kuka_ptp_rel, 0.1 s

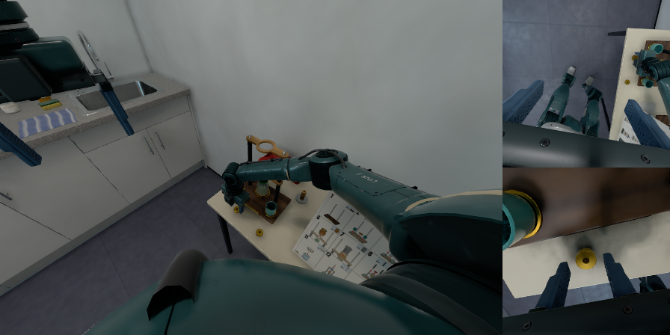R joints 63 16 -97 64 72 -66 111, 498 -89 36, 0 1 -100, -85 -52 0, 46. L joints 122 40 -90 104 -61 103 -93, 389 152 514, 0 0 -100, 33 -94 0, 110. Torso joints 475. Base. Head -18 45. Camera 107 -26 665, 67 -22 -71, -32 -95 0

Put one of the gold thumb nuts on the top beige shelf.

R: PTP_REL {A1 -0.13, A2 -0.58, A3 -1.13, A4 -1.20, A5 0.67, A6 1.17, A7 -0.30}
R: GRIP(42.3)
L: PTP_REL {A1 -0.03, A2 0.01, A3 -0.02, A4 0.05, A5 -0.03, A6 -0.04, A7 0.02}
